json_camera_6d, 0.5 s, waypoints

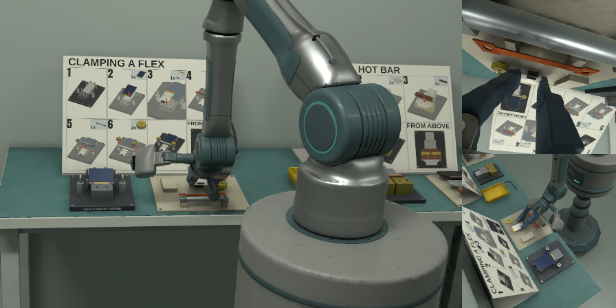R -89 60 1838, -22 27 94, -97 -6 -22, 33. Camera 727, 7 -94 -34
{"arm": {"position": [-0.089, 0.060, 1.838], "rotation": [0.007, 0.961, -0.277, -0.975, -0.056, -0.216], "gripper": 0.033}}

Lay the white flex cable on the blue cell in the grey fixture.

{"arm": {"position": [-0.120, 0.002, 1.793], "rotation": [0.009, 0.957, -0.290, -0.975, -0.056, -0.215], "gripper": 0.024}}
